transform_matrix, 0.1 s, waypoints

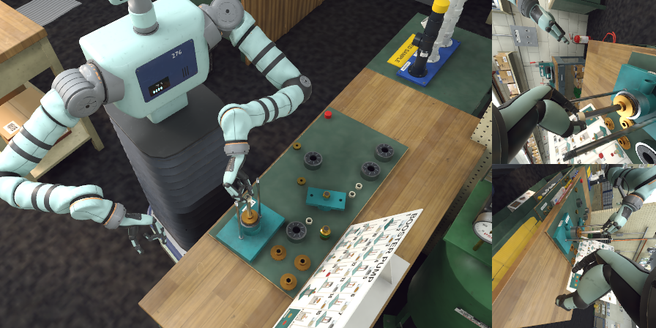R 397 -308 163, 55 -15 -82, 26 97 0, 32, tips 12 8 104, 12 70 106, 5 37 62. L 467 -45 201, 66 13 -74, -20 98 -1, 6, tips 12 -26 104, 13 -52 105, 6 -38 53. Base. Camera 949 -385 1144, -48 35 -80, 64 76 -5
right matrix: -0.791 0.261 0.553 0.397 0.216 0.965 -0.147 -0.308 -0.573 0.003 -0.820 0.163; gripper: 0.032; thumb: 0.012 0.008 0.104; index: 0.012 0.070 0.106; middle: 0.005 0.037 0.062
left matrix: -0.725 -0.204 0.658 0.467 -0.158 0.979 0.130 -0.045 -0.671 -0.010 -0.742 0.201; gripper: 0.006; thumb: 0.012 -0.026 0.104; index: 0.013 -0.052 0.105; middle: 0.006 -0.038 0.053
base: 0.000 0.000 0.000

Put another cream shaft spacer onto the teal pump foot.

right matrix: -0.791 0.248 0.559 0.398 0.205 0.969 -0.139 -0.309 -0.576 0.004 -0.817 0.163
left matrix: -0.728 -0.209 0.652 0.468 -0.155 0.978 0.140 -0.045 -0.667 0.000 -0.745 0.143; gripper: 0.000; thumb: 0.014 -0.031 0.103; index: 0.014 -0.047 0.104; middle: 0.006 -0.037 0.054
base: 0.001 0.000 -0.001
